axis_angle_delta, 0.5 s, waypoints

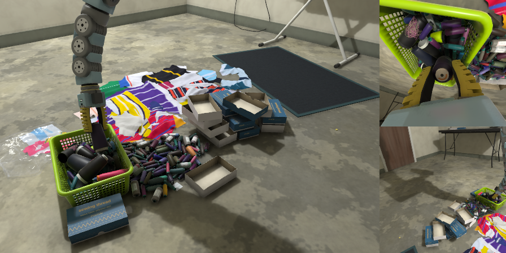R 409 105 149, 19 44 -88, -94 -17 -29, 39. Base. Camera 622 956 708, -50 -67 -56, -80 60 0

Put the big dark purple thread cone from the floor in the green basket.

position: 0.0 -0.2 0.9; rotation: 0.15 -0.36 -0.92 0.1; gripper: 5.3
base: 0.0 0.0 0.0
